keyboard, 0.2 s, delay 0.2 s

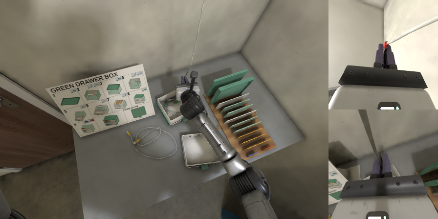R 92 588 409, -10 30 95, 99 -4 12, 3. L 70 -336 390, 60 -61 52, -47 27 84, 5. Base. Head 17 66. Camera 803, 0 91 41, 100 0 0

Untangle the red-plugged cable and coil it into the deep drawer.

R> a6 f8 i2 l3 x2 L> a5 f7 w1 k2 j3 x5
